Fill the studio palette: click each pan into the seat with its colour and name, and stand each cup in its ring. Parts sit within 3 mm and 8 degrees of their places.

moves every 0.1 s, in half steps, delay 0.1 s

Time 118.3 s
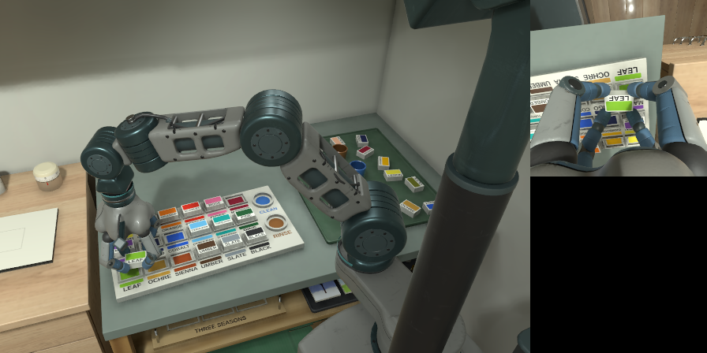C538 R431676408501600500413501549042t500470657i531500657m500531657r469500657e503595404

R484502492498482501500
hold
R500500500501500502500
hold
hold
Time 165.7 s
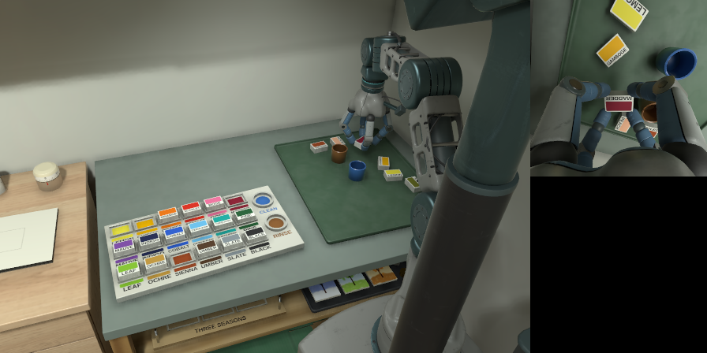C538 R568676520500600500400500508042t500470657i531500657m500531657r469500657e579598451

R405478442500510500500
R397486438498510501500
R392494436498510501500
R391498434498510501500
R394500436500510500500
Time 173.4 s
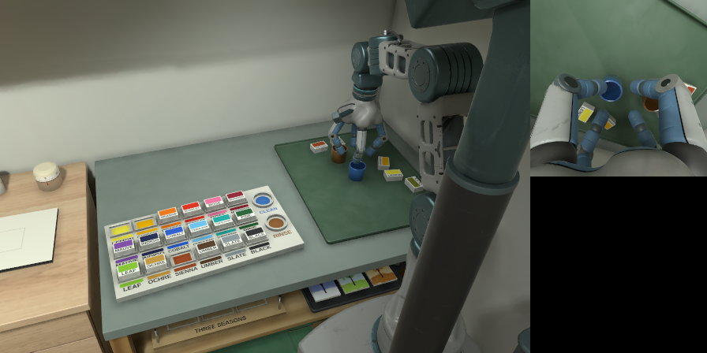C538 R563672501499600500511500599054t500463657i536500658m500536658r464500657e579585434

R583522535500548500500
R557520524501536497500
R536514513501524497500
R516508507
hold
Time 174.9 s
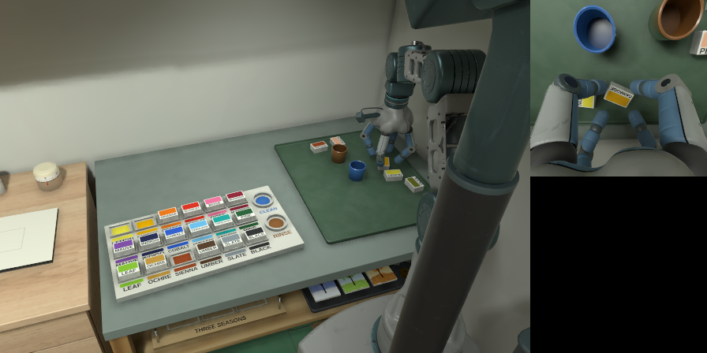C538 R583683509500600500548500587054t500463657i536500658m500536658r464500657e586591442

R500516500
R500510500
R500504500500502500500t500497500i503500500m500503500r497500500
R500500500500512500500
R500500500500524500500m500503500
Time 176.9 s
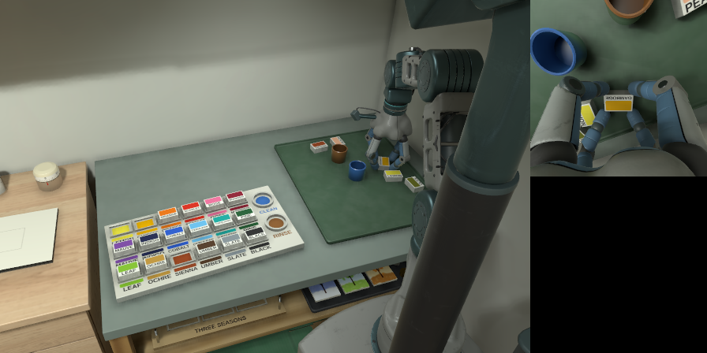C538 R583686509500600500582500557046t500468658i533500658m500533658r467500658e584591443

Rt500511495i481500493m500481493r517500493
Rt500512495i481500492m500480492r519500493
Rr518500493
hold
Rm500481492
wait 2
R500474500
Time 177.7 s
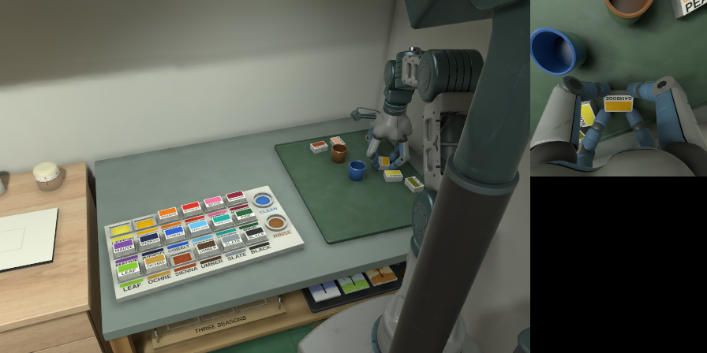C538 R583687509500600500582500557042t500470657i530500657m500531657r469500657e584591444

R497450499
R484444493500494500500
R469454487500486500500
R438468476500472500500e481486475
R410478465500460500500e472486473
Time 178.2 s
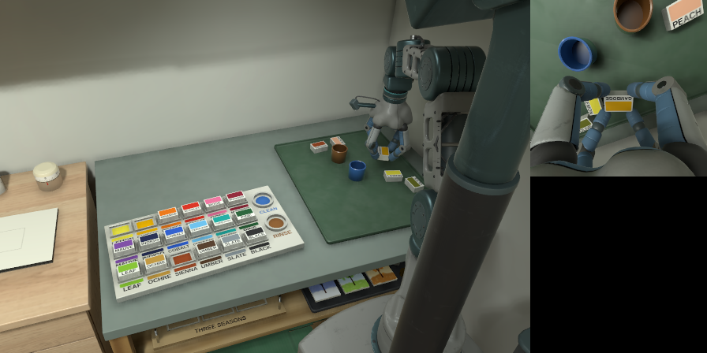C538 R580676508500600500579500561042t500470657i530500657m500531657r469500657e583588439

R391490456497456499500e463484472
R382498453497456499500
R379500452500454500500
R379500452501454502500
R381500452498456501500
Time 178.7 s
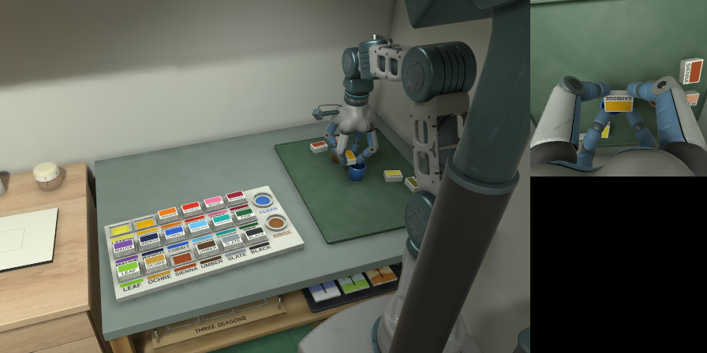C538 R552674497500600500549500587042t500470657i530500657m500531657r469500657e573584432

R381500452498456501500
R379500452500454500500
R379500452500456500500
R379500452498456501500
R379500452498456501500
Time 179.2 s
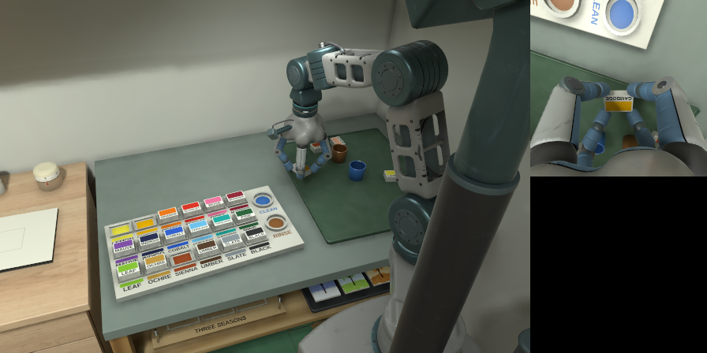C538 R520674483501600500510500600042t500470657i530500657m500531657r469500657e559583428

R379500452501454502500
R379500452501454502500e436516498
R381500452500456500500t500510496i482501493r517501493e432520498
R381500452500456500500i482501493r517501493
R379500452500456500500i482501493r517501493
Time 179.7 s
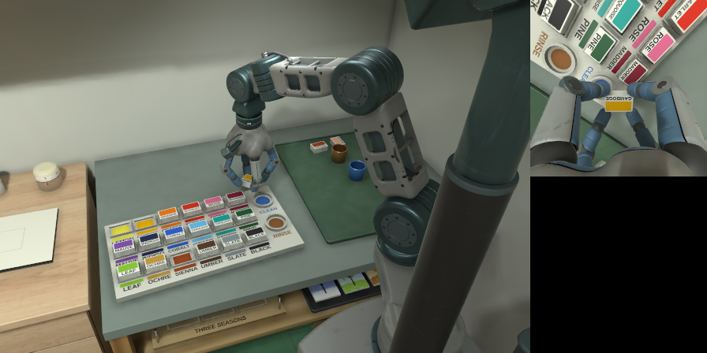C538 R488674470500600500468500595043t500470657i530500657m500531657r469500657e541586427

R379500452500456500500i482501493r517501493
R380500454499456503500i482501493r517501493
R379500452499454503500i482501493r517501493
R381502452501456502500i482502493r517502493
R383506451501456502500i482502493r517502493
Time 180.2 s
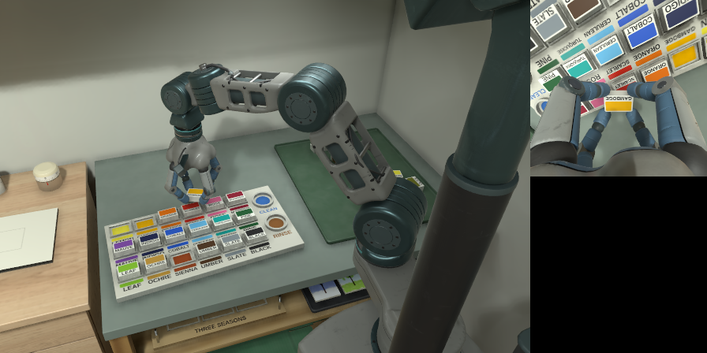C538 R455674457500600499432501574043t500469657i530500657m500531657r469500657e518594425

R396510458501456502500i482502493r517502493
R415512466500458500500i482502493r517502493
R441510477500468500500i482502493r517502493
R463510485501478502500i482502493r517502493
R485504495i482502493r517502493
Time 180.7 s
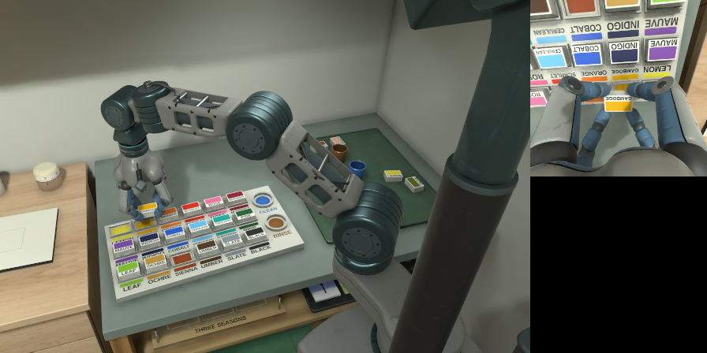C538 R430676446501600499410501543043t500469657i530500657m500531657r469500657e497605420

Ri482502493r517502493
Ri482502493r517502493
R500500500i482502493r517502493
R500502500i482502493r517502493
R500514500502498499500i482502493r517502493
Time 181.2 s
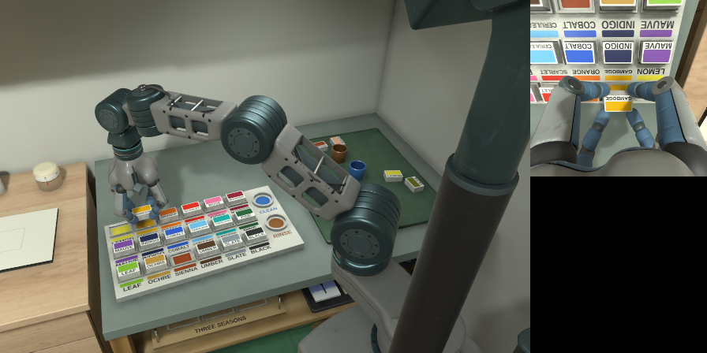C538 R428677446500600500408500540043t500469657i530500657m500531657r469500657e495606420

R502524499i482502492m500481491r517502492
R502526499i482502492r517502492
R502522499i482502492r517502493
R500516500i482502492m500481492r517502493
R500510500t500507497i486502494m500486494r513502495
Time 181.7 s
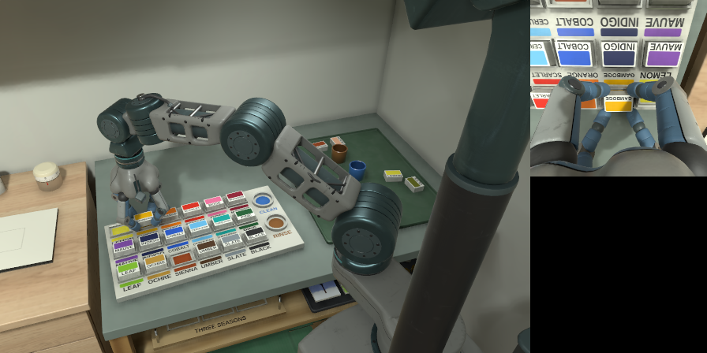C538 R428682446500600500408500539042t500469657i530500657m500531657r469500656e495607420

Rt500502499i495501498m500495498r504501498
R501504502t500499500i501500500m500501500r499500500
Rt500497500i503500500m500503500r497500500
Rt500496500i504500500m500504500r496500500
hold
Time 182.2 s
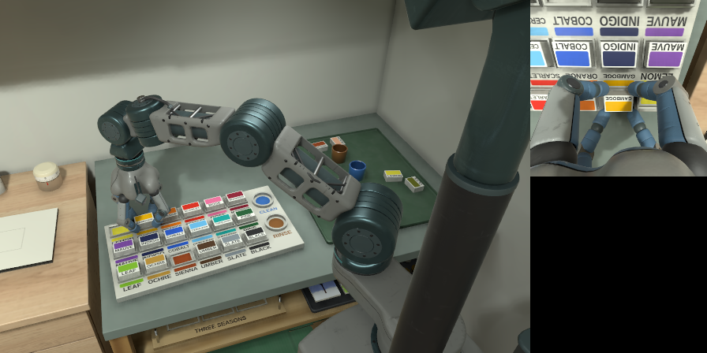C538 R428683446500600500408500539048t500467657i533500657m500533657r466500657e495607420

hold
Rr501500500
R499496498t500499500i502500500m500501500r501500500
R499484498m500501500r499500500
R500472500t500505501i494500500m500495500r504500501
R501474502t500511501i489500500m500489500r510500501e503500501
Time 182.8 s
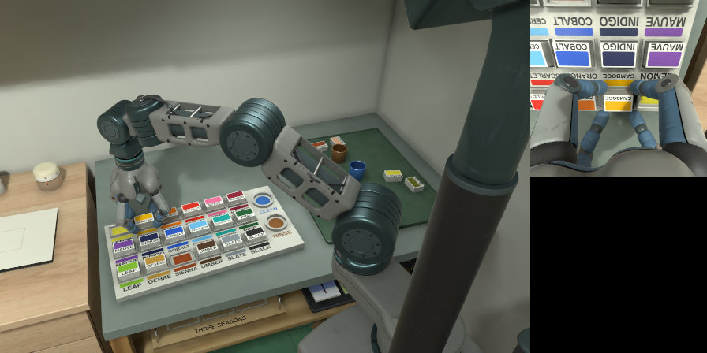C538 R428682446500600500408500539054t500464657i536500657m500536657r465500657e495607420

R500486500t500511500i489500500m500489500
R502496499t500512500i488500500m500488500r512500500
R500500500t500506500i495500500m500495500r505500500
R500508500t500504500i495500500m500495500r505500500
R500518500t500503499i497500499m500497499r504500499
